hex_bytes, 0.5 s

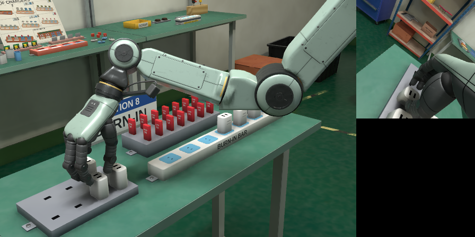R -192 457 827, 1 100 1, -69 1 -73, 37, tips 20 28 149, 31 84 150, 8 84 150, -13 48 80. Camera 540, -1 38 93, 100 3 0

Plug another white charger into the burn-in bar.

805808896800800800AE7800800800800800800800800800800800800
